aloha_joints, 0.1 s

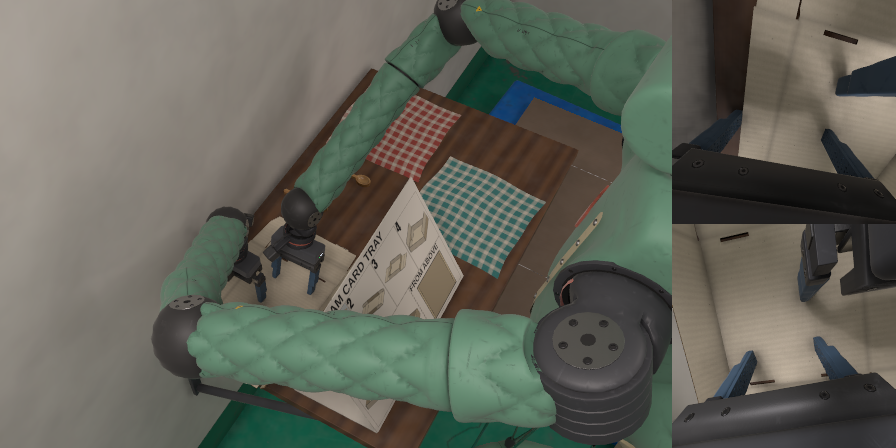R joints 71 29 -116 92 75 -43 -22, 692 -46 17, 0 26 -97, 100 0 0, 80. L joints 74 16 -118 73 84 -55 -31, 793 19 14, -2 0 -100, -100 6 2, 110. Torso joints 934. Base. Camera 136 738 1534, 29 -51 -81, -87 -49 -1
[1.291, 0.288, -2.063, 1.280, 1.460, -0.963, -0.539, 1.00, 1.237, 0.513, -2.021, 1.598, 1.307, -0.745, -0.378, 0.72, 0.934, 0.000, 0.000, 0.000]

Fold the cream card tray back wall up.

[1.288, 0.288, -2.062, 1.282, 1.472, -0.972, -0.548, 1.00, 1.228, 0.509, -2.021, 1.587, 1.301, -0.734, -0.380, 0.73, 0.934, 0.000, 0.000, 0.000]
